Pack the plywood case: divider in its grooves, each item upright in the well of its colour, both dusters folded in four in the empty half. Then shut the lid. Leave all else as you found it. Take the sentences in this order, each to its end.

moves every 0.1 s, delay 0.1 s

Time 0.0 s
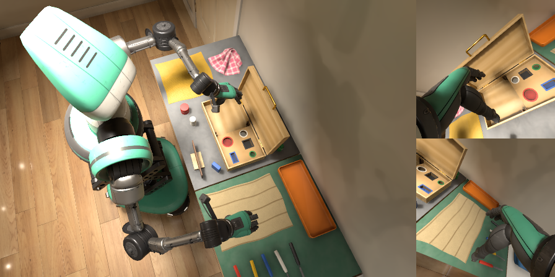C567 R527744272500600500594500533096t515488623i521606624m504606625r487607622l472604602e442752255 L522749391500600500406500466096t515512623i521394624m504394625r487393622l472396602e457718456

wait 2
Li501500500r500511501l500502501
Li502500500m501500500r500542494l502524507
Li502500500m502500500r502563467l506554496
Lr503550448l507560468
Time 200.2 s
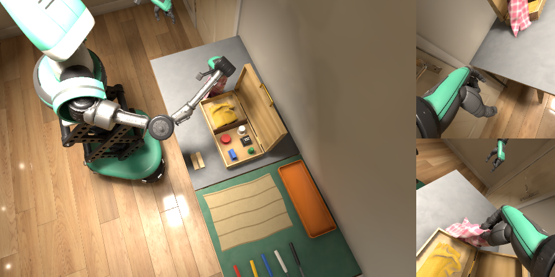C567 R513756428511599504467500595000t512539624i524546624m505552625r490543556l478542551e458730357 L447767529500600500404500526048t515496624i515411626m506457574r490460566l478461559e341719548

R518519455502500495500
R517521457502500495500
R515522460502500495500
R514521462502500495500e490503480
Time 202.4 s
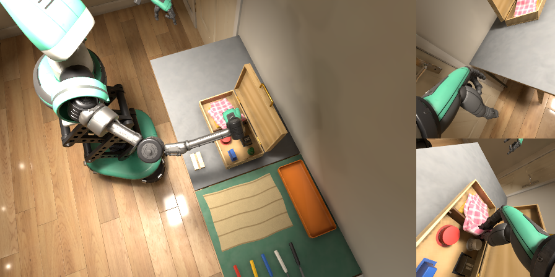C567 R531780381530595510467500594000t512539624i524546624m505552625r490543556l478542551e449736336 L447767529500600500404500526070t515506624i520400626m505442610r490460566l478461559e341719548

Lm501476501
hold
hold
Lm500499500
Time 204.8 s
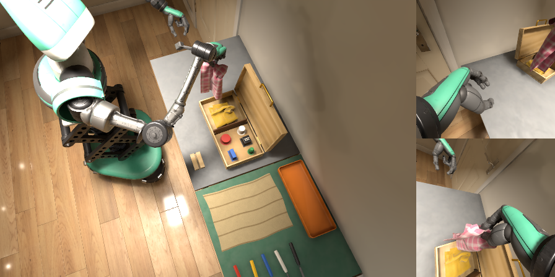C567 R508731431508600499540498592000t512539624i524546624m505551625r490543556l478542551e457721347 L467765504515579440402505482032t515476624i523429626m506429626r490460567l479461560e353727547

R489492518501519501500 L509500488490494500500
R489492517501519502500 L509500487490494499500
R489493516501519502500 L510499488490494499500
R490494516501519502500 L510499488490494500500
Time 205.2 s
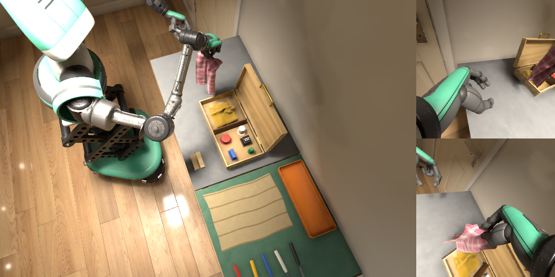C567 R503727439505600499564498577000t512539624i524546624m505551625r490543556l478542551e458719351 L471765499521569431404502473032t515476624i523429626m506430626r490460567l479461560e355729547

R490495516501518501500 L508500489492494500500
R490495516501518501500 L504500494495496499500
R489494515501519502500
R490494515501518502500 L499500500500500500500
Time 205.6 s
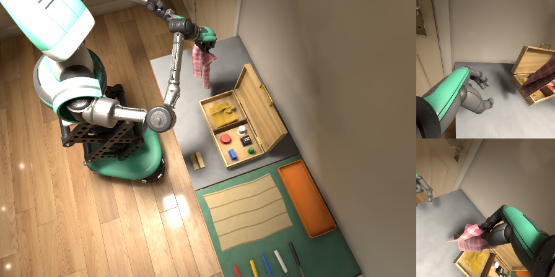C567 R499725446502600500583499556000t512539624i524546624m505551625r490543556l478542551e460716358 L475765495527561426406500466032t515476624i523429626m506430626r490460567l479461560e357731546

R492496513500515501500
R495497507500509500500e501492509
Le501497501
hold
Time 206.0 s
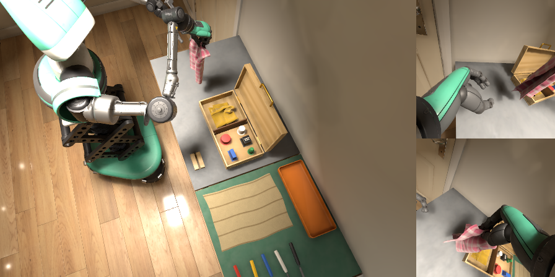C567 R496724450501600500592499540000t512539624i524546624m505551625r490543556l478542551e461713366 L474765495526561426406500466032t515476624i523429626m506430626r490460567l479461560e357731546

hold
R500500500 L500500500
hold
hold
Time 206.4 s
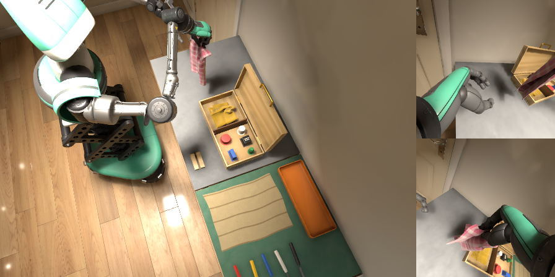C567 R496724450501600500591499540000t512539624i524546624m505551625r490543556l478542551e461712365 L475765495526562426406500466032t515476624i523429626m506430626r490460567l479461560e358731546

hold
hold
hold
hold
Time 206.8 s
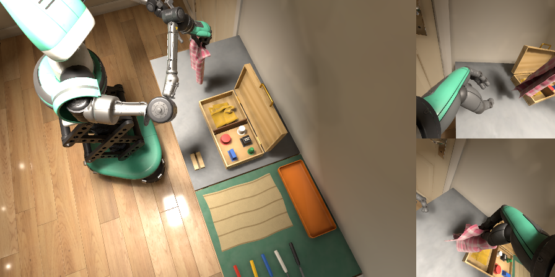C567 R496724450501600500591499540000t512539624i524546624m505551625r490543556l478542551e461713365 L475765495526562426406500466032t515476624i523429626m506430626r490460567l479461560e358731546

hold
hold
hold
hold
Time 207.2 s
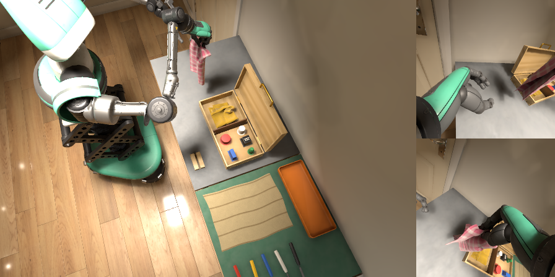C567 R496724450501600500591499540000t512539624i524546624m505551625r490543556l478542551e461713365 L475765495526562426406500466032t515476624i523429626m506430626r490460567l479461560e358731546

hold
hold
hold
hold
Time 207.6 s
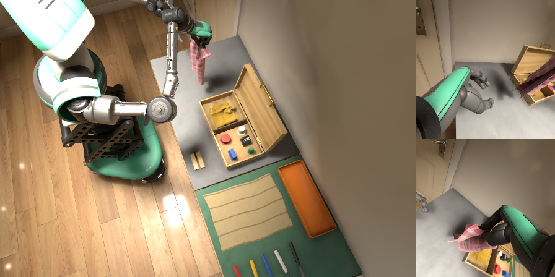C567 R496724450501600500591499540000t512539624i524546624m505551625r490543556l478542551e461713365 L475765495526562426406500466032t515476624i523429626m506430626r490460567l479461560e358731546

hold
hold
hold
hold
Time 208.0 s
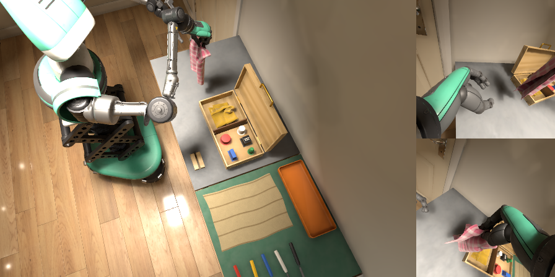C567 R496724450501600500591499540000t512539624i524546624m505551625r490543556l478542551e461713365 L475765495526562426406500466032t515476624i523429626m506430626r490460567l479461560e358731546

hold
hold
hold
hold
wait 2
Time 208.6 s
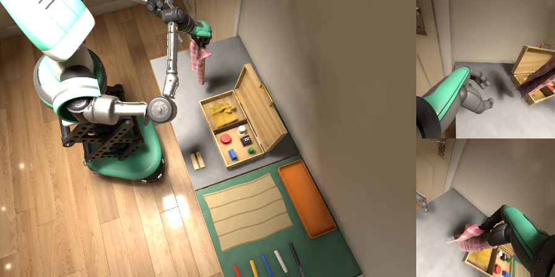C567 R496724450501600500591499540000t512539624i524546624m505551625r490543556l478542551e461713365 L475765495526562426406500466032t515476624i523429626m506430626r490460567l479461560e358731546

hold
hold
hold
L499502490498494499500t500499501i500501500m500501500
L498505479496489497500t500497500i500503499m500503499r500500499l500500499
